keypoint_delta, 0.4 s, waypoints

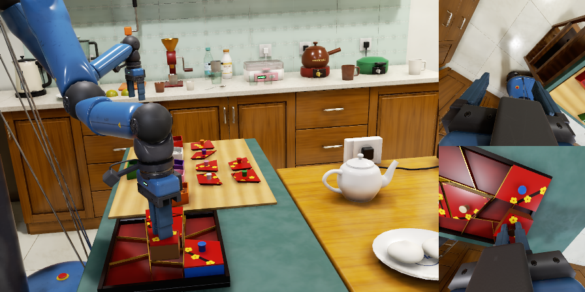R -136 424 790, 0 100 1, 55 1 -83, 17. L -385 363 1917, 0 100 0, 57 0 -82, 94. Base. Camera 531, -2 31 95, 100 5 0

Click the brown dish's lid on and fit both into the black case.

R502502486510500484492499511 L500500500 B500500500
